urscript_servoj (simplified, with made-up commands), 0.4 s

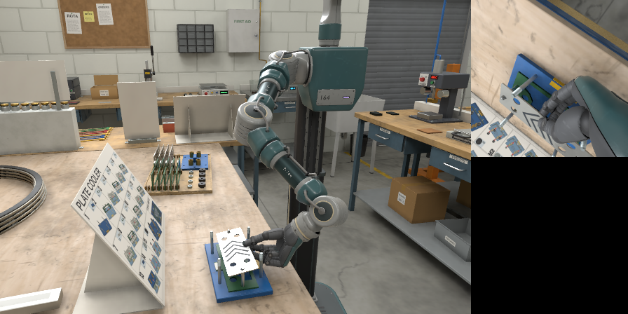R joints 66 28 -97 58 54 -102 -53, 530 -344 64, -13 -98 -13, -23 16 -96, 0, tips 19 41 124, 24 54 126, 6 50 123, -10 43 56, -22 41 51. Torso joints 863. Base. Camera 1245 -442 545, -94 9 -32, 9 100 0
servoj([1.1535, 0.4892, -1.6993, 1.0069, 0.9414, -1.7832, -0.9325])
rq_move(255)
set_thumb([0.019, 0.041, 0.124])
set_index([0.024, 0.054, 0.126])
set_middle([0.006, 0.050, 0.123])
set_ring([-0.010, 0.043, 0.056])
set_little([-0.022, 0.041, 0.051])
set_torso([0.863])
set_base([0.000, 0.000, 0.0000])

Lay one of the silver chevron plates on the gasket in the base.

servoj([1.1404, 0.4450, -1.7050, 0.9153, 0.9564, -1.7872, -0.9987])
set_thumb([0.012, 0.056, 0.118])
set_index([0.022, 0.044, 0.122])
set_middle([0.005, 0.047, 0.122])
set_ring([-0.010, 0.044, 0.055])
set_little([-0.021, 0.041, 0.051])
set_base([0.000, 0.000, -0.0003])
